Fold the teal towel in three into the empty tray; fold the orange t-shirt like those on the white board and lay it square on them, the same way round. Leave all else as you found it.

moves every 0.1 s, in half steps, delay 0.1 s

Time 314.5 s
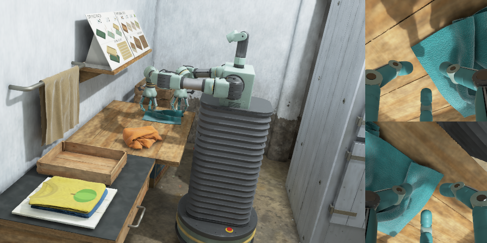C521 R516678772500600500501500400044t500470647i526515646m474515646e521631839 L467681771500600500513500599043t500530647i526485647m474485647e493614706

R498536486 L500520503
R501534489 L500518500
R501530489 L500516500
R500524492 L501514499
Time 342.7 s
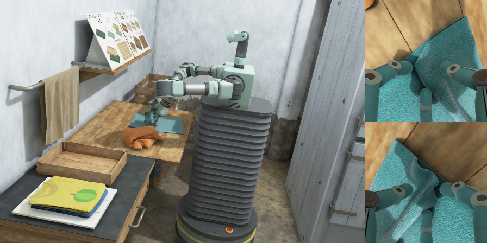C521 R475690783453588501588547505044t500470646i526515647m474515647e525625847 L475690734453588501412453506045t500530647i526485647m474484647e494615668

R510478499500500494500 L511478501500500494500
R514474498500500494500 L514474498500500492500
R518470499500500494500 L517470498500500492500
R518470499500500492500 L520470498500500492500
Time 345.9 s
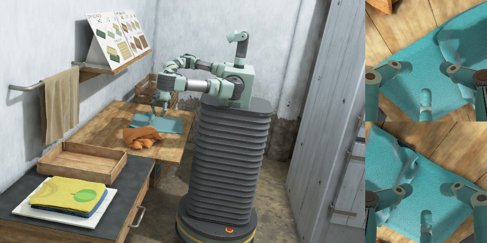C521 R486671782486599501599514499044t500470646i526515647m474515647e523610846 L485672734490599501401490501045t500530647i526485647m474484647e495605664

R422508495500500508500 L421508505
R422510495500500508500 L422510506
R422512495 L423512508500500503500
R427516494500500506500 L426516505
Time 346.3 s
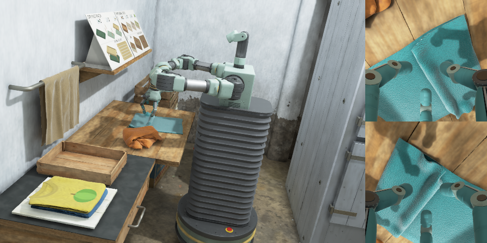C521 R471673781482598501598518499044t500470646i526515647m474515647e519611841 L470674735489599500401489501045t500530647i526485647m474484647e494605667

R429522494 L429522505
R436528496 L436528504
R441532497 L442534504
R449536498 L449536503
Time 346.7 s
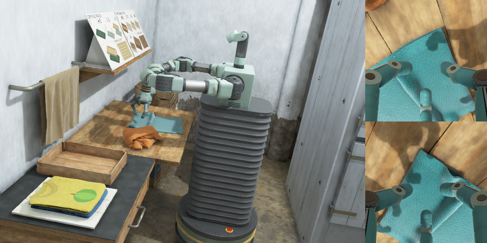C521 R458678780480598501598520499044t500470646i526515647m474515647e516614834 L457678736488599500401488501045t500530647i526485647m474484647e493608672

R456536497 L456536502
R465530497 L466528504
R475524496 L476524503
R486512499 L486512502
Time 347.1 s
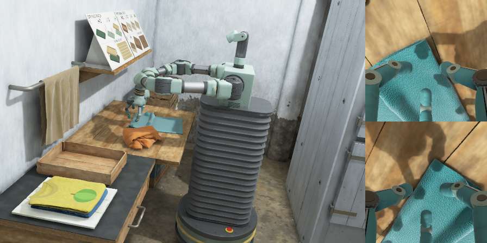C521 R450685779480598501598520499044t500470646i526515647m474515647e513618827 L449685737488599500401488501045t500530647i526485647m474484647e492613677

hold
hold
hold
hold
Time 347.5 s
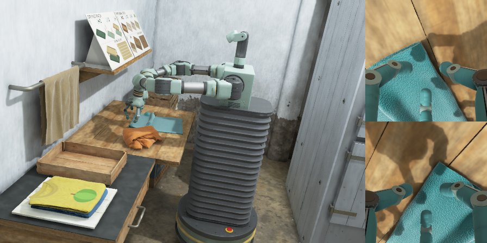C521 R448686779480598501598520499044t500470646i526515647m474515647e513619825 L448686737488599500401488501045t500530647i526485647m474484647e492614678

hold
R503502500 L503504500
R501508499 L503508500
R500516500500500497500 L501518499501500499500
R500522500 L500524500
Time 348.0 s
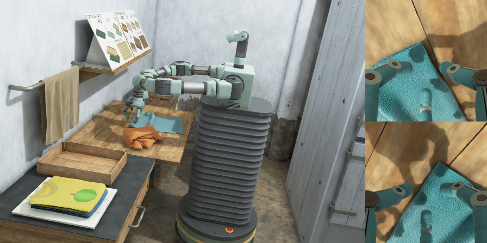C521 R448687779480598501598520499044t500470646i526515647m474515647e513620825 L448687737488599500401488501045t500530647i526485647m474484647e492615678

R501526501500500497500 L500528500500500497500
R503528500500500497500 L501528501
R503522500500500497500 L503524500
R503516500 L503516500
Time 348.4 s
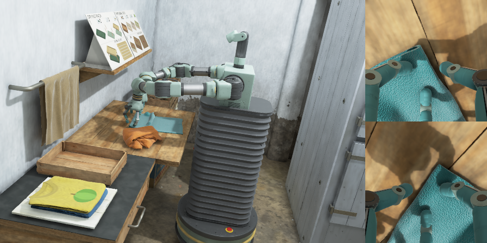C521 R448692779482598501598518499044t500470646i526515647m474515647e513623824 L447693737490599500401490501045t500530647i526485647m474484647e492618679

L503508500500500500500
hold
R501502499
hold
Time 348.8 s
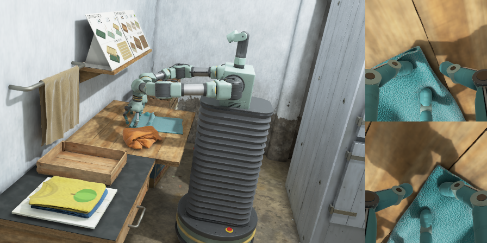C521 R448694779483598501598517499044t500470646i527514647m474515646e513624823 L447694737490599501401490501044t500530647i527485646m474485647e492619680

Ri499501500 Li499499501
Rt500503500i496499500m503498500 Lt500495500i497501501m504502500
Rt500504500i495498500 Li496501501m504503500
Rm503498500 Lt500495500i496502500m504503500
Rt500504500i496498500m504498500 Lt500495500i495502500m504502500
